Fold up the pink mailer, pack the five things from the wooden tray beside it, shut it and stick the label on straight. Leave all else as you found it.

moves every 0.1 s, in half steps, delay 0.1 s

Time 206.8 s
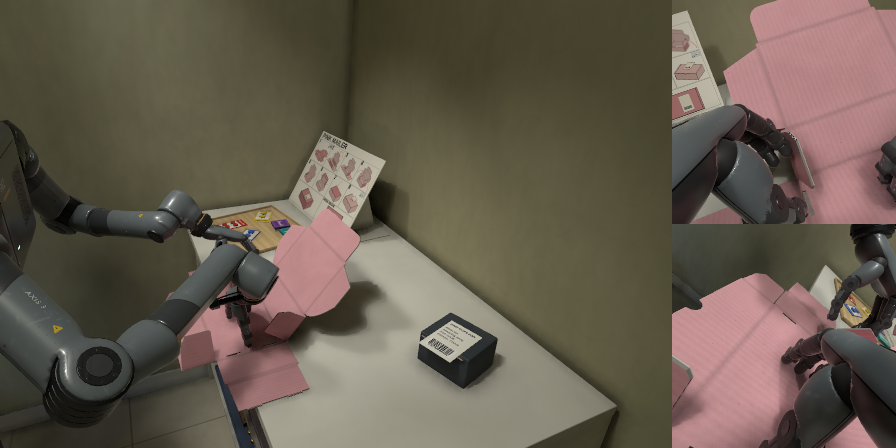C525 R448664466500600503455497589095t517493623i529604624m506604625r482605621e423611366 L443652507531592474415514449045t517484623i526423625m506422625r485422621e322631529

L531532461508488486500
Rm500502501 L532540468508488486500
L531542475508490488500
L521528488503494493500
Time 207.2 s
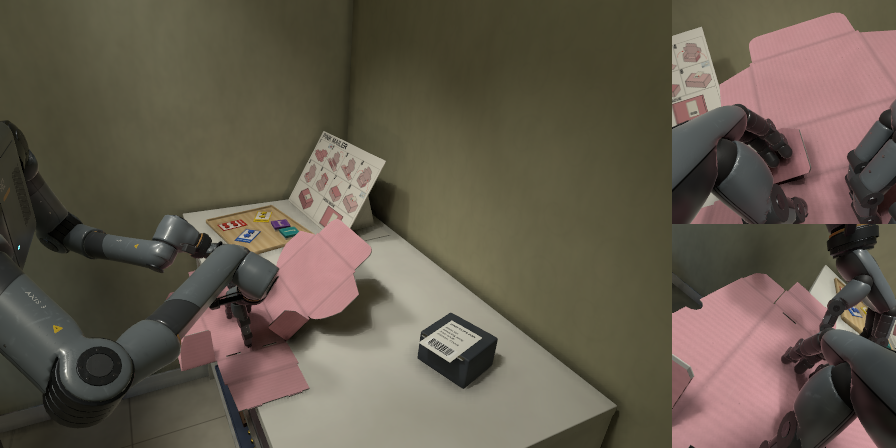C525 R449664466500600503455497589095t517493622i529604624m506605624r482605621e423611366 L450658499543589483423527442044t517484623i526423625m506422625r485422621e325637517

Rt502501500m500502501 L508512497
hold
L499500502t500503500i500497500m500497500r500498500
R499526497 L479470497501506503500m500496500
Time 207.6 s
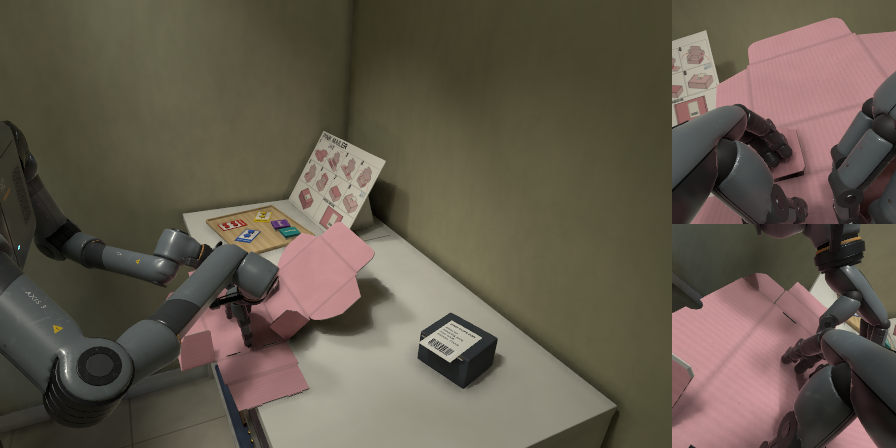C525 R449664466500600503455497589096t517493622i529604624m506605624r482605621e423611366 L451660498545588485425529441044t517484623i526423625m506423625r485422621e325638516

L457440494505510502500m500497500r500498500e473490532
L442436498506508501500t500506500i501493500m500494500r499494500e463486534
L437450504508504501500i501494500
L440478512514494502500
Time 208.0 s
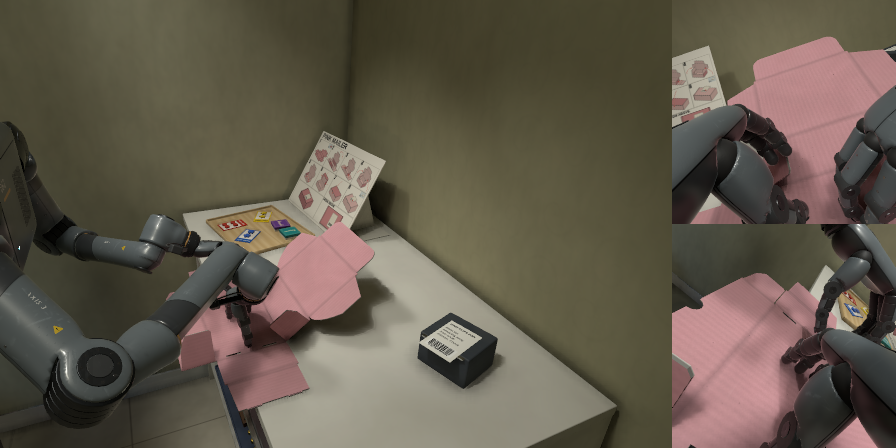C525 R449664466500600503455497589096t517493622i529604624m506605624r482605621e423611366 L440648497544589486422531446054t517489623i527418625m506417625r484418621e316635522

L443504520521482498500i500499500m500499500
L442518527523476497500
L437522529523476497500
Rm500502502 L433524531523476497500e440490488
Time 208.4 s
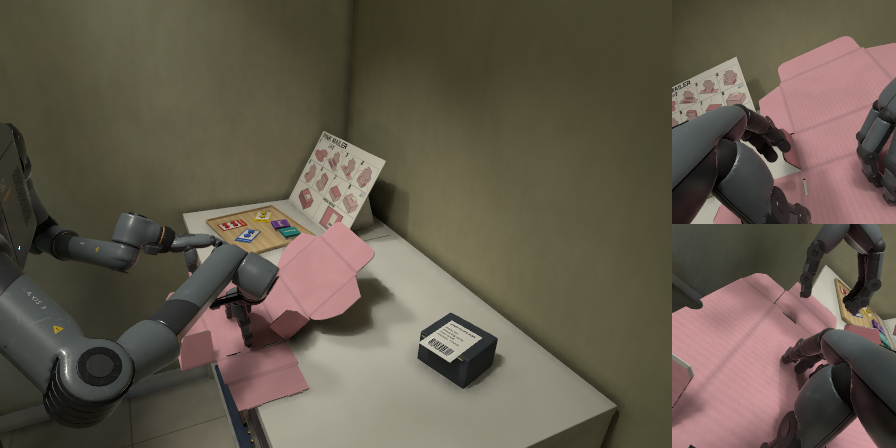C525 R449664466500600503455497589096t517493622i529604624m506605624r482605621e423611366 L426648501546589506430541442060t517491623i527415625m506415625r484415621e304635518

L435524532523476497500e445488491
L441524528523478497500e451488491
L443526525519480497500e455486493
L434536525512488499500e442472507
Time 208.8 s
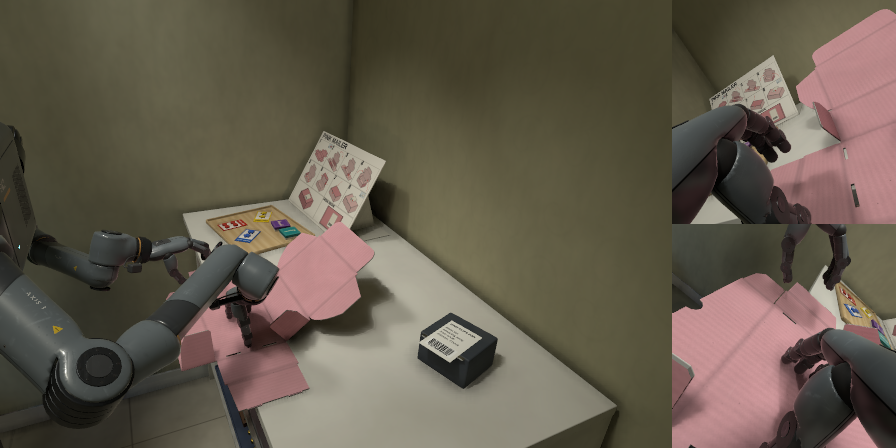C525 R449664466500600503455497589096t517493622i529604624m506605625r482605621e423611366 L412652508546584529441553439060t517492623i527415625m506415625r484415621e293632516

L427548526e432456520
L442564518e450464515
L464572506e476484505
Rm500503501 L487550501e494496499
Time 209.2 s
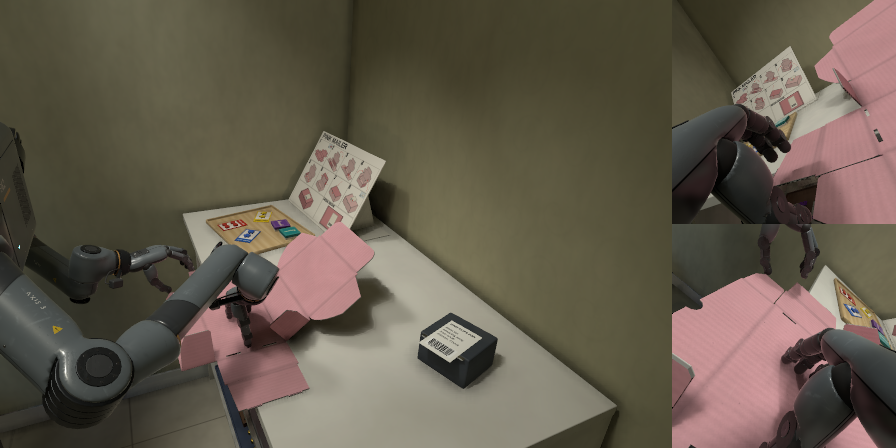C525 R448664466500600504455497589096t518493622i529604624m506605625r482605621e423611366 L398663512545583533444556439060t517492623i527415625m506415625r484415621e282625519

hold
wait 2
Rm500503500
hold
hold
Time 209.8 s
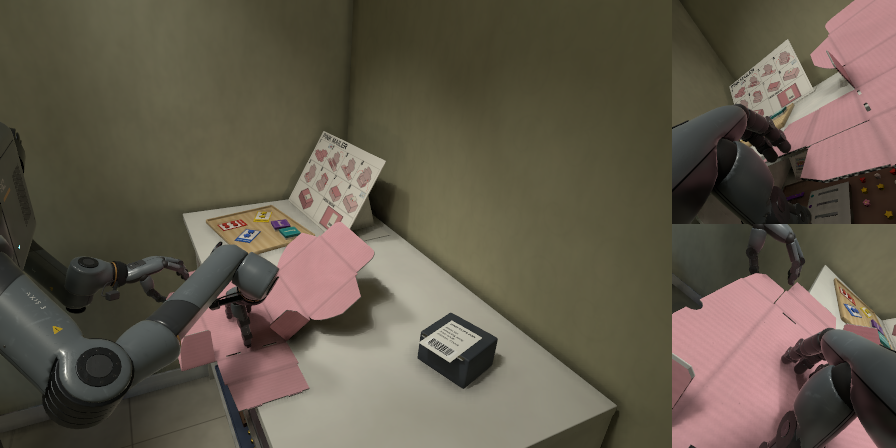C525 R449664466500600503455497589095t518493622i529604624m506605625r482605621e423611366 L397667512545583533444555439060t517492623i527415625m506415625r484415621e282625519

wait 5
Rt500501501m500502502
hold
hold
hold
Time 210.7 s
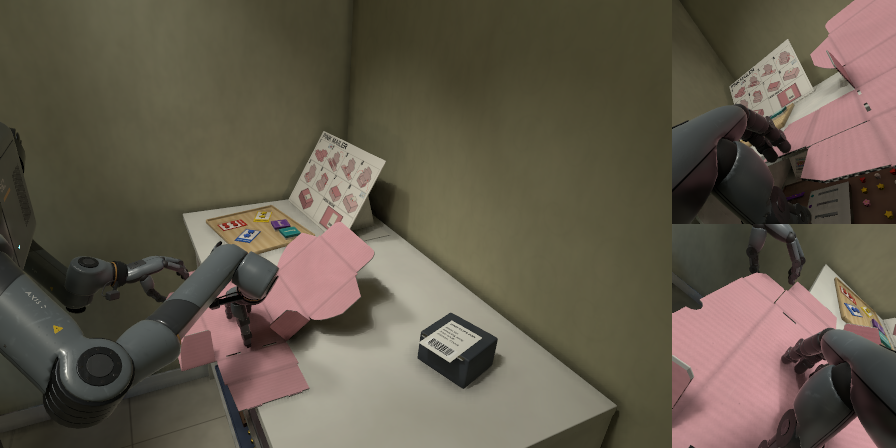C525 R448664466500600503455497589095t518493623i529604624m506605625r482605621e423611366 L397667512545583533444555439060t517492623i527415625m506415625r484415621e282625519

Rm500503501
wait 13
Rt499501500
Rt499500500
hold
Rm500503501
hold
hold
hold
hold
hold
hold
hold
Rm500504500
L508502497
L531502475
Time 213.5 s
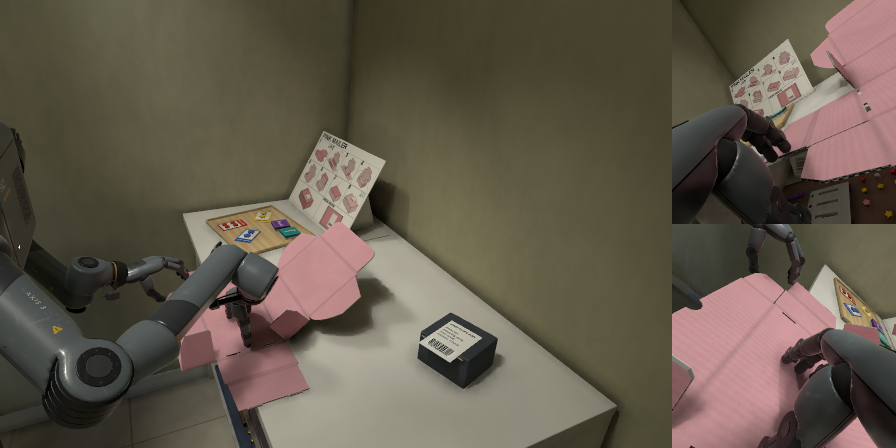C525 R448664466500600503455498589095t517494623i529604624m506605624r482605621e423611366 L397667511545583533444555439060t517492623i527415625m506415625r484415621e282626519

L548496458499502502500
Rm500504501 L535474470
L514456489500502500500
L508448493498504499500
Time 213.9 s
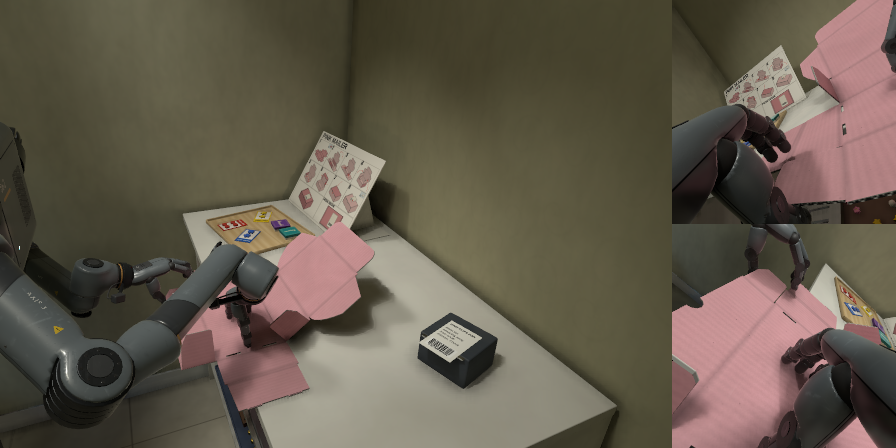C525 R448664466501600503455498589095t517494623i529604624m506605624r482605621e423611366 L403662505545583533443555439061t516493623i527415625m506415625r484415621e287630514

L511450490498506499500e505502504
Rm500503502 L515456481500508500500t501498500e514504504
L519462471500510500500
L523472464500514500500
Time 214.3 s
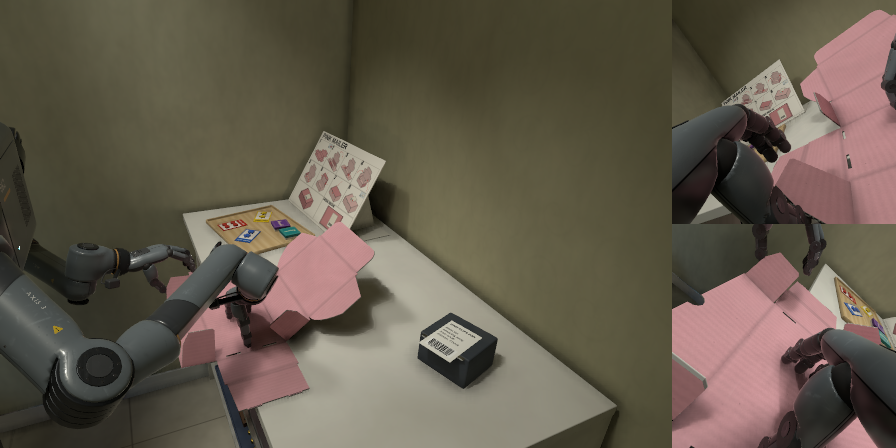C525 R448664466500600503455497589095t517494623i529604624m506605624r482605621e423611366 L406652500547583530439555443061t516493623i527415625m506415625r484415621e289631514

L525482459500516500500t501498501
L526492457500518500500t501498501
Rm500504501 L528504458499518502500
Rt500500499 L526516457497518501500
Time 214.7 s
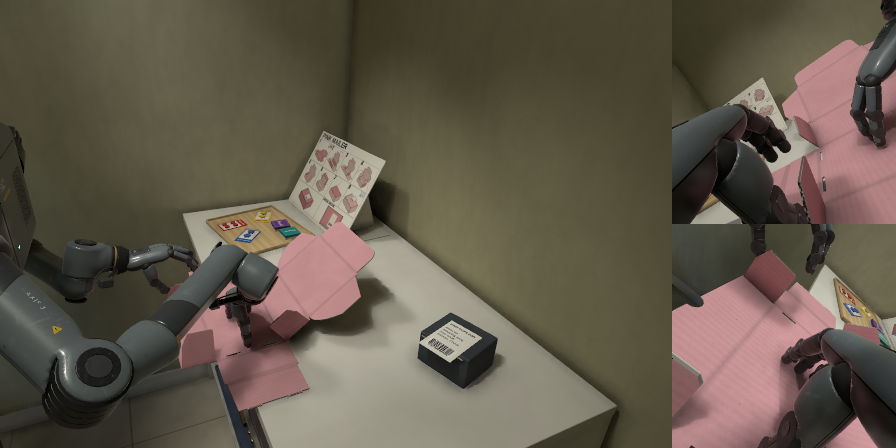C525 R448664466500600503455497589095t517494623i529604624m506605625r482605621e423611366 L411650490550583524432555452059t516491624i527415625m506415625r484415621e294634513

L524526461498516499500t502499500e522506505
L522534466498514499500
L517538472499510502500t502500499
Rt500501501 L511526485t501501499
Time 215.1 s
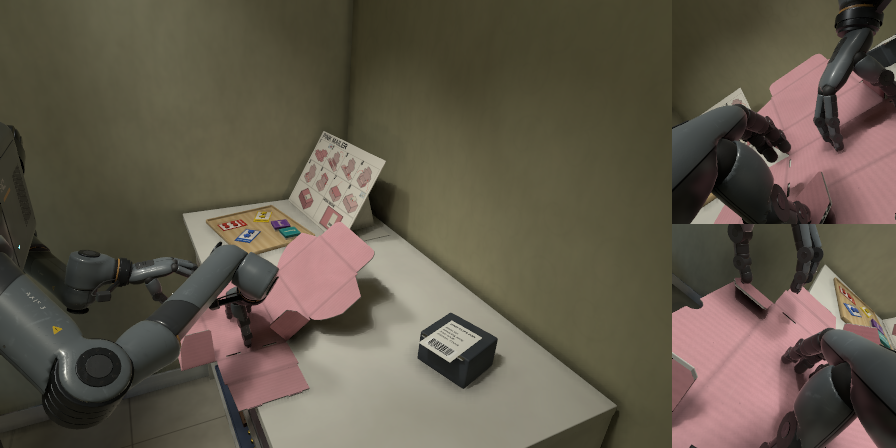C525 R449664466500600503455497589096t517493622i529604624m506605625r482605621e423611366 L415656482553583518427555459057t518489624i527415625m506415625r484415621e298635513

Lt500502499
Lt500503500
hold
hold
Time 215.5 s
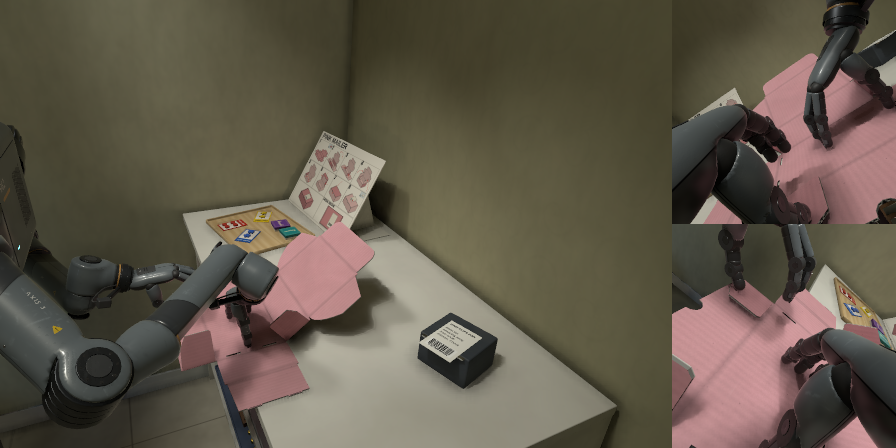C525 R449664466500600503455497589095t517493623i529604624m506605625r482605621e423611366 L415657481553583518427555459058t518490623i527415625m506415625r484415621e298635513

Rt501500500 L500496511500498500500t499503500
L486474535500488500500
Rm500503500 L474456563500480500500
L466472581500474500500e464482512
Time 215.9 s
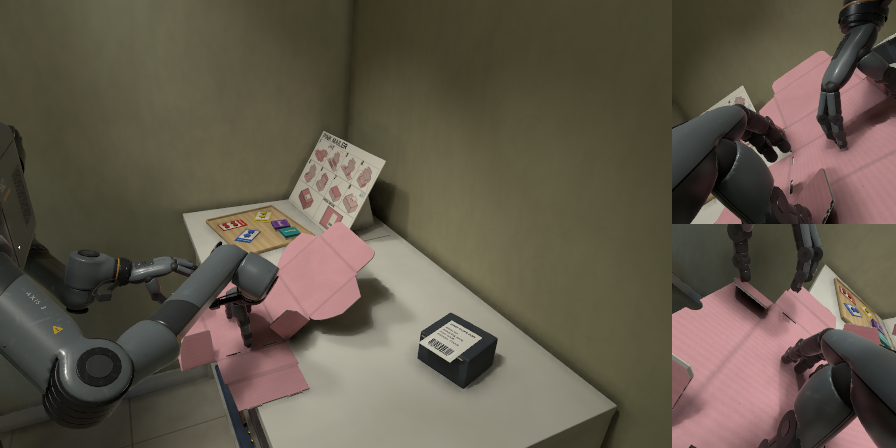C525 R449664466500600503455497589095t518493623i529604624m506605625r482605621e423611366 L412651488551583522431555453061t517493623i527415625m506415625r484415621e294634513

L464500589500472500500t500499500e462478516
L471522594500476500500e462472520
L477532595500482500500e465468528
Rm500503501 L479538596499486502500e469466530
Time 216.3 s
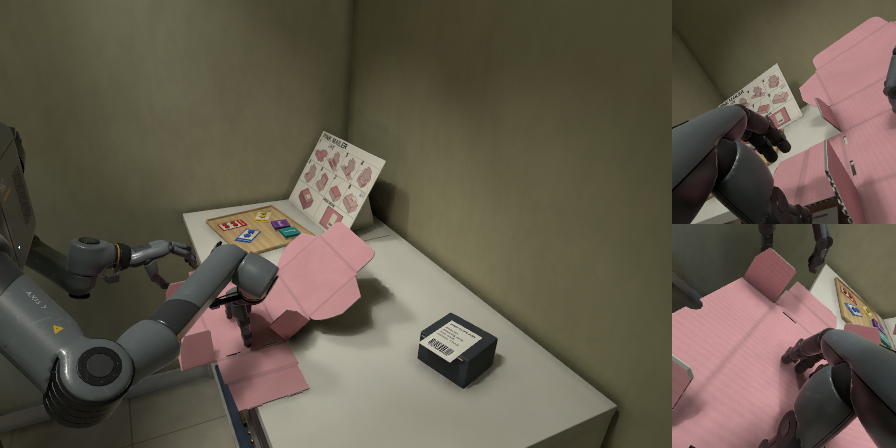C525 R448664466501600503455498589095t518493623i529604624m506605624r482605621e423611366 L404654508547583530440555442060t517492623i527415625m506415625r484415621e286628519

L482544593499488502500e476470529
L496562577502492501500e492482523
Rt500501500 L508570556e507496514
L508546530500498500500
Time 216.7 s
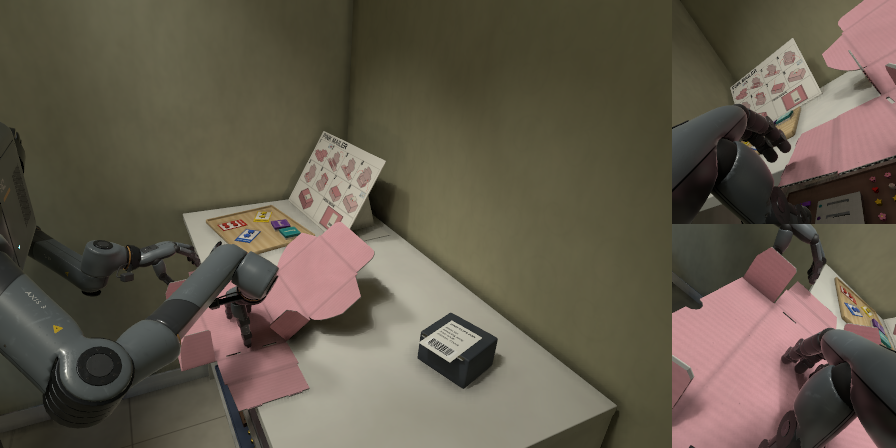C525 R448664466501600503455498589095t518493623i529604624m506605624r482605621e423611366 L402666525545583533444555439060t517492623i527415625m506415625r484415621e283623524

L504516511
Rm500503502
hold
hold
hold
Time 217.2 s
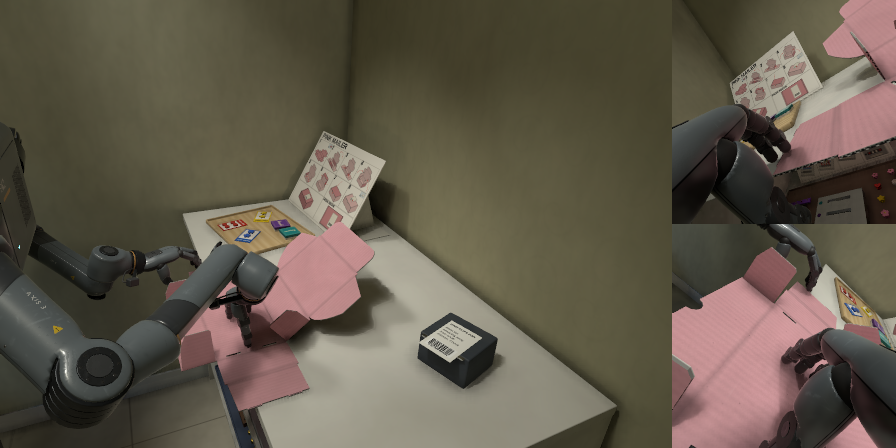C525 R449664466500600503455497589095t517493622i529604624m506605625r482605621e423611366 L402667526545583533444555438060t517492623i527415625m506415625r484415621e284624524

hold
hold
hold
hold
hold
Rm500503501
hold
hold
hold
hold
hold
Rm500503500
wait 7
Rm500502501
Rm500502502
hold
hold
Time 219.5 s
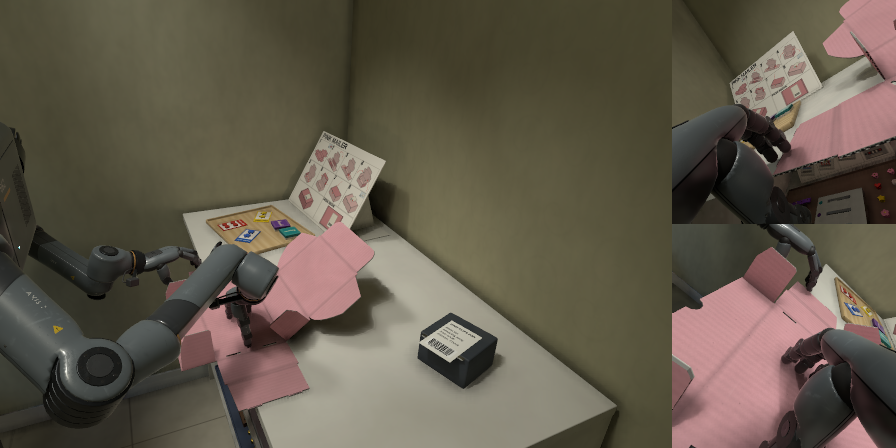C525 R448664466500600503455498589096t517493622i529604624m506605624r482605621e423611366 L402667526545583533444555438060t517492623i527415625m506415625r484415621e284624524

hold
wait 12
L527504514
L548504524
L550502525
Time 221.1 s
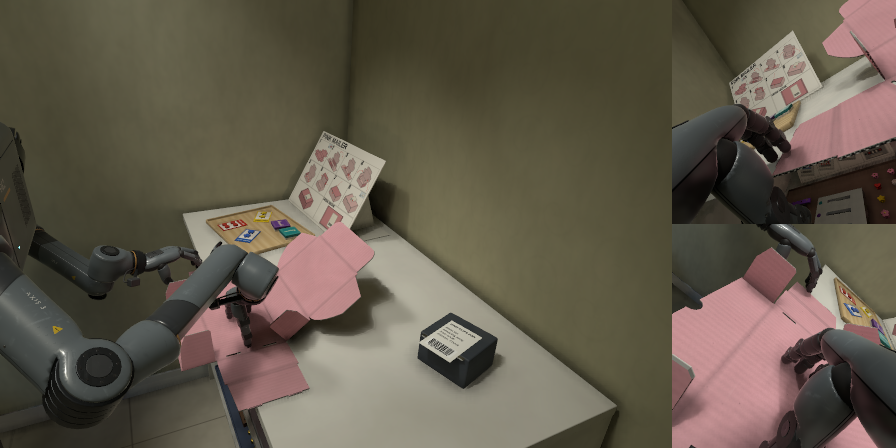C525 R448664466501600503455497589095t517493622i529604624m506605625r482605621e423611366 L405667528545583533444555438060t517492623i527415625m506415625r484415621e287626524

L539498520
L524472511e515500511
Rm500502501 L509448504e502492514
L507436499
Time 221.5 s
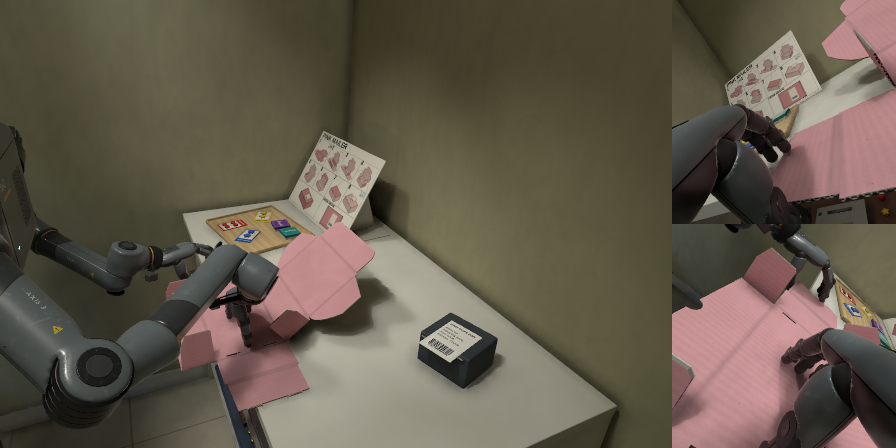C525 R449664466500600503455497589095t517493622i529604624m506605625r482605621e423611366 L412663531545583533444555438061t517493623i527415625m506415625r484415621e291626526

L510434493t500498501
L512436488t500497501
L515438482t501495501
L518440475i500502500m500501500r500504500e529514498
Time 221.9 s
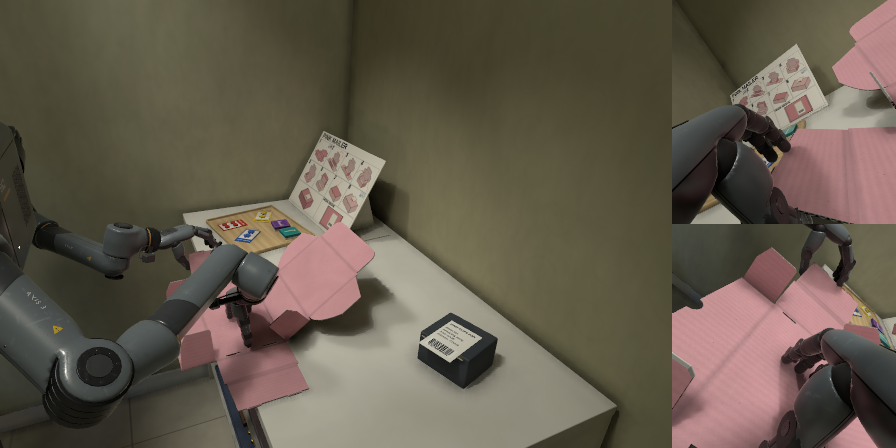C525 R449664466501600503455498589095t518493622i529604624m506606625r482605621e423611366 L413649528545583533444555438064t515496623i527414625m506415625r484415621e293627526

L521446468t502489500i500505500m500503500r501505500
L524450461t502483499i499508499m500504499
L527456455t502483499i499508500m500504500
L528464451500504500500t501504500i500496500m500498500r500496500
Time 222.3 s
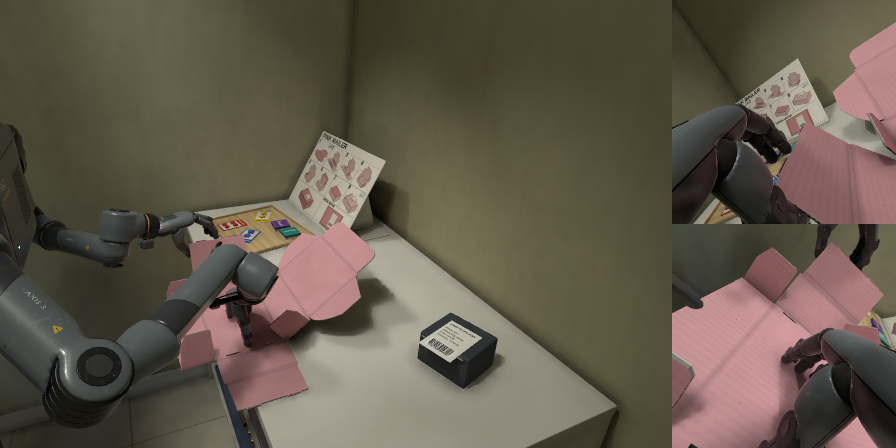C525 R449664466501600503455498589095t518493622i529604624m506606625r482605621e423611366 L417637520545583533444555438049t517485623i527421624m506418624r484420621e302632523

Rm500501501 L529470450500508500500t500511500e550518487
L532476449500512500500t500515500m500496500e545512494
L531484450499516502500t500510500r500498500e535508496
L518492469499512502500e518504499
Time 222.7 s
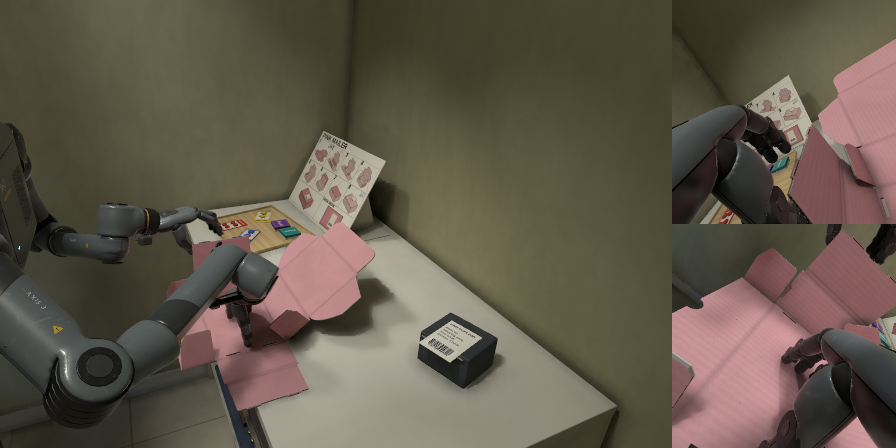C525 R449664466501600503455498589095t518493622i529604624m506606624r482605621e423611366 L423631508547583530439555443060t516493623i527415625m506415624r484416621e311635521

Rt499500500
L504502502
Lt501499500
Rt499501500 Lt501498500
L501502498500502500500t502503500i500495500m500495500r500495500
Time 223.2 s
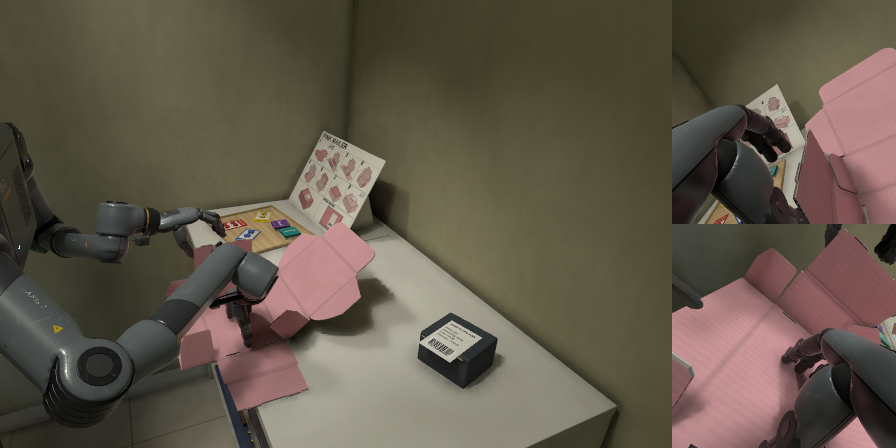C525 R449664466501600503455498589095t518493622i529604624m506606624r482605621e423611366 L424630506548583528437555445064t516496624i527415625m506415624r484415621e312635521

Rm500500501 L483502475500504500500t502507499i501492500m500492500r499492500
L468504448501508498500
L488512429506516496500t501506499
L514522421509522495500t499500500e514504498
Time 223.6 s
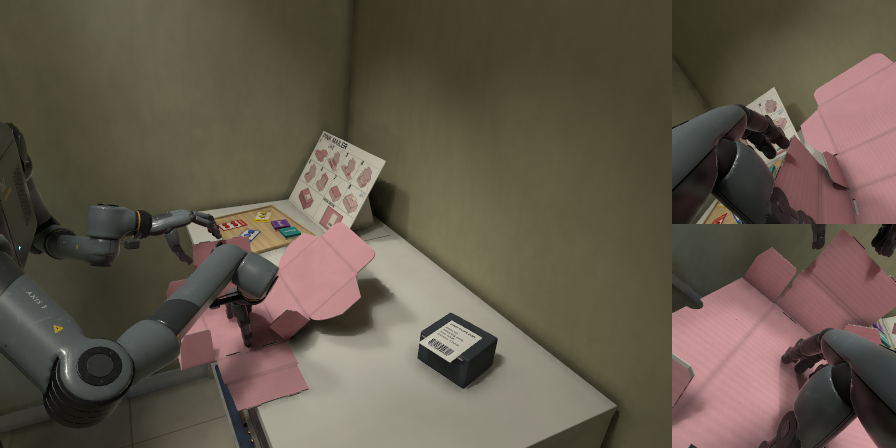C525 R449664466501600503456498590096t518493622i529604624m506606624r482605621e423611366 L420630497551582527435557449077t518502623i528408625m506408624r483408621e309636519

L513540422506522496500t499498501e513502499
Rm500500502 L498556431503518497500t499497501
L476568445
L460576458500504500500
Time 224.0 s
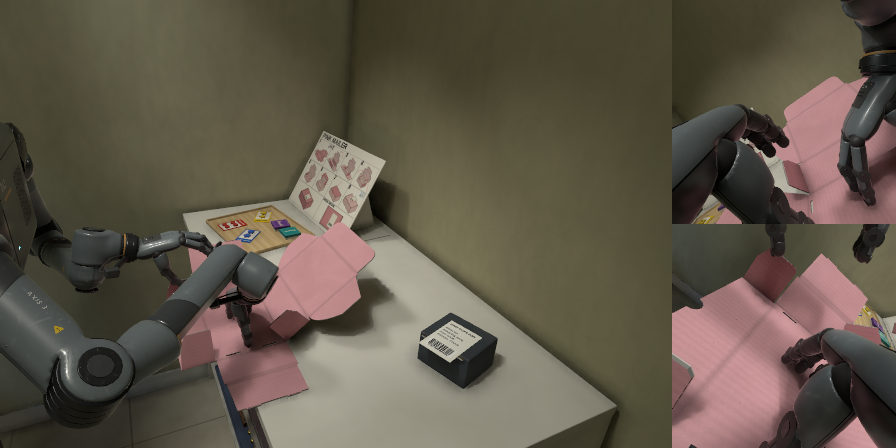C525 R449664466501600503455498590096t518493622i529604624m506606624r482605621e423611366 L420640481557579524431561461076t517500623i528407625m506407624r483407621e309636518

Rt499501500 L457584470e467494500
L462588476e475494502
Rm500499502 L475594491e484494502
L489590504e494496504
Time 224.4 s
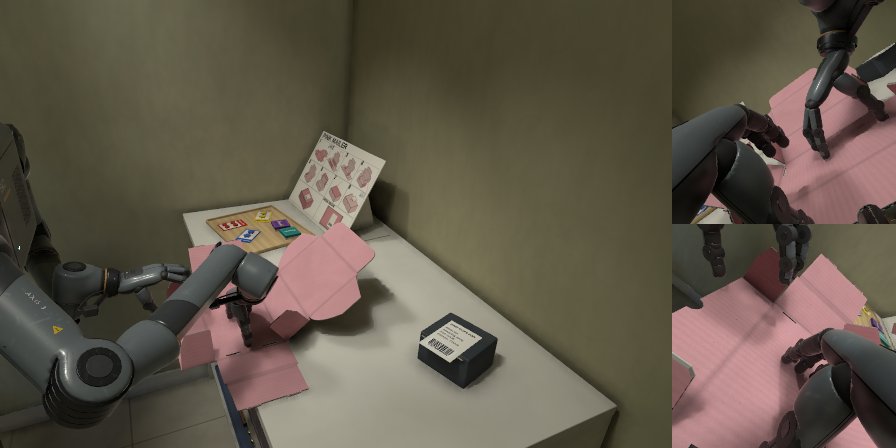C525 R449664466501600503456498590096t518493622i529604624m506606624r482605621e423611366 L411658474557579523431562462076t517500624i528407625m506407624r483407621e303635517

L497558507e500498504
hold
L503504503
L504502502499500502500
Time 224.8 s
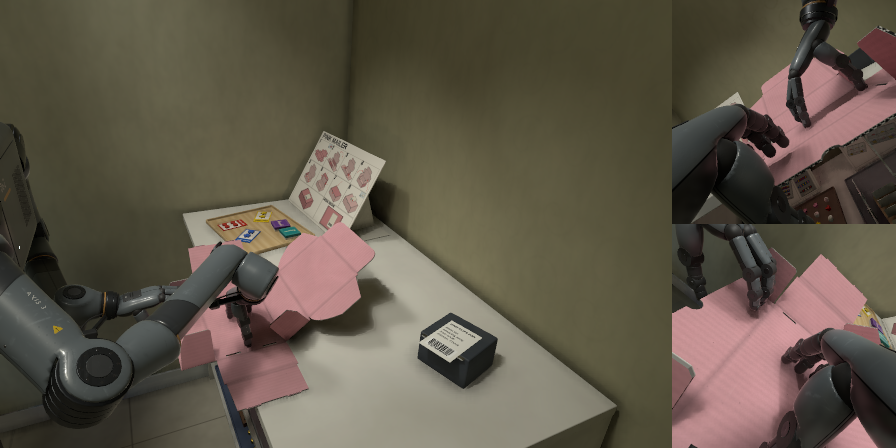C525 R449664466500600503456497590096t518493622i529604624m506605625r482605621e423611366 L410668475557579523431562462076t517500624i528407625m506407624r483407621e303635518

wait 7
Rm500499501
hold
Rt498501500
hold
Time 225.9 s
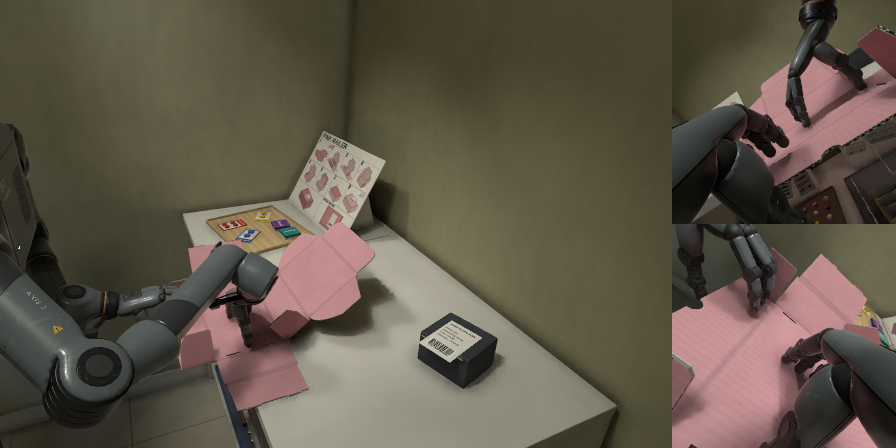C525 R449664466500600503456497590096t517493622i529604624m506605624r482605621e423611366 L410668475557579523430561462076t517500624i528407625m506407624r483407621e303635518

hold
Rm500498502
hold
hold
Rt499501501
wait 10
Rm500499502
hold
hold
hold
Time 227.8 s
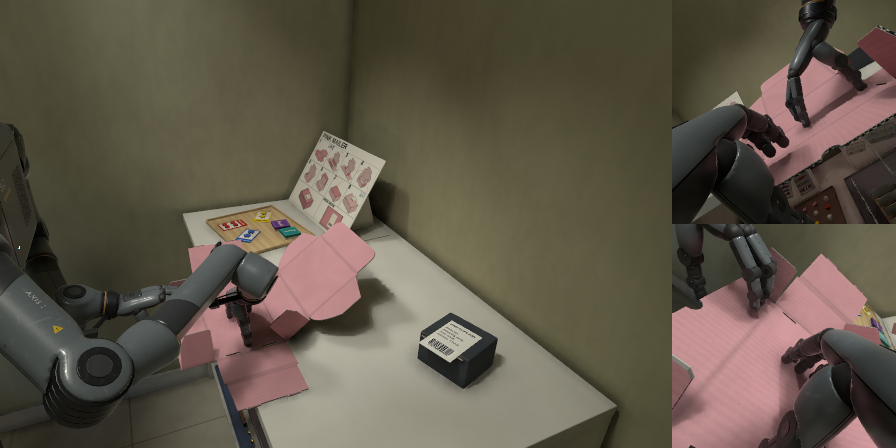C525 R449664466500600503456497590095t517493623i529604624m506605624r482605621e423611366 L410668475557579523430561462076t517500624i528407625m506407624r483407621e303635518

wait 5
Rt499501500
hold
hold
L529496518499500502500
L552490530498502505500
Rm500498502 L544474529493502516500
L523460521488502527500
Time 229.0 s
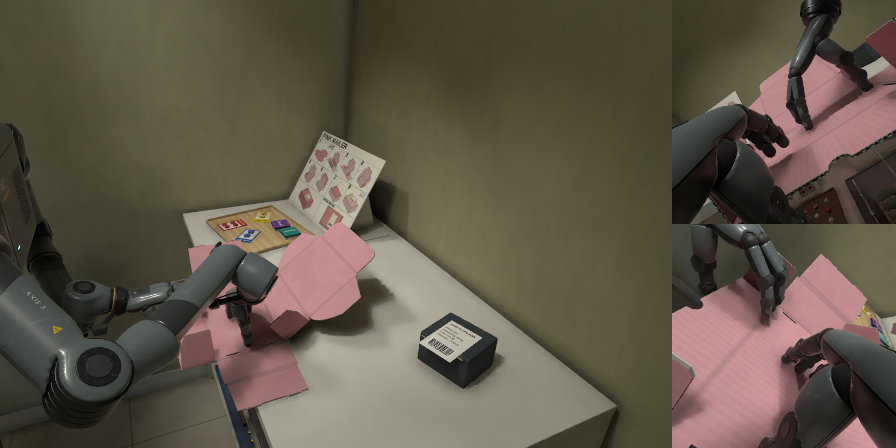C525 R449664466500600503456497590095t518494623i529604624m506605625r482605621e423611366 L417666479554581522428558462076t517500624i528407625m506407624r483407621e306635519

L519456517486502531500e516504498
L526462516486500531500t499496500e533508495
L528472515486500531500t499493501
L527484514486502531500t499492501
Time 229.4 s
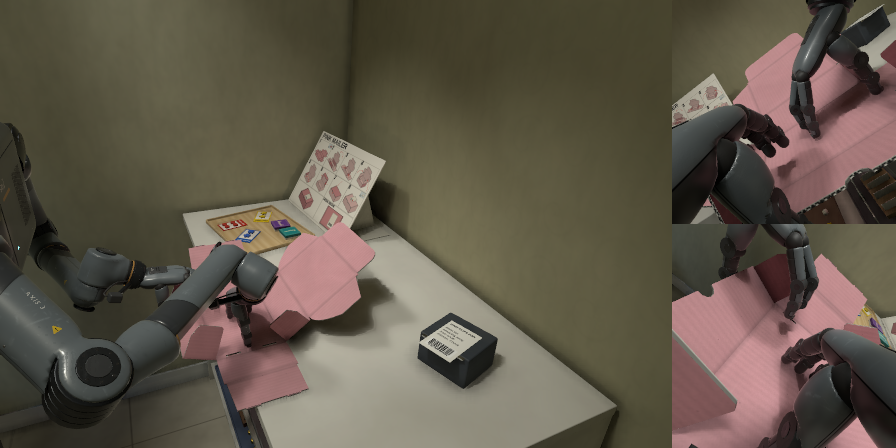C525 R449664466501600503456497590095t517494623i529604624m506606625r482605621e423611366 L419658481534593511417536457080t517504623i528407625m506407624r483407621e311637517

L527490512486502531500
L528492515486502531500t499492501
L528496515485502533500t499491501
L528500515485500533500
